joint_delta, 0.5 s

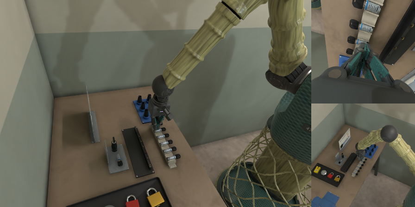R joints 142 3 -21 114 5 -30 84, 639 -445 59, -4 -13 -99, 96 -28 0, 0. Torso joints 543. Base. Camera 1059 39 676, -51 -60 -61, -80 59 9

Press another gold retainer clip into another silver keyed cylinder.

R498500501501501502500500 B500500500
